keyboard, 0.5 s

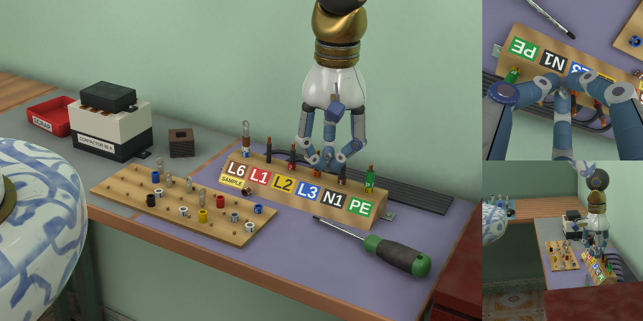R 129 438 803, 0 100 0, -81 0 59, 7, tips 0 -11 147, 10 6 147, -10 6 147. Base. Camera 1243, 0 48 88, 100 -1 0

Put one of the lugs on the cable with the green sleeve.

> d40 r12 w2 q20 x3
